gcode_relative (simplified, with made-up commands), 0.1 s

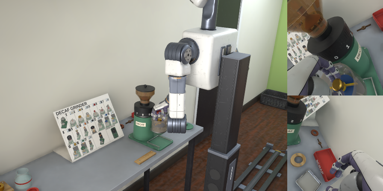R 437 -372 291, 0 0 -100, 82 57 0, 26, tips 15 26 124, 24 67 125, 7 67 125, -10 40 66, -21 39 60. L 327 -25 171, -1 -1 -100, -94 -35 1, 23, tips 15 -28 124, 24 -66 125, 7 -66 125, -10 -40 66, -22 -39 59. Base. Camera -642 1353 961, 58 -73 -36, -77 -63 3

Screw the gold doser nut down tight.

T1 G91 G1 X0.0 Y0.0 Z0.0 A0.0 B0.0 C0.0 S26.6
T2 G91 G1 X0.0 Y0.0 Z0.0 A0.0 B0.0 C0.0 S6.8
T2 M100 (index) -0.9 -1.6 0.1
T2 M100 (middle) 0.0 -1.1 0.2
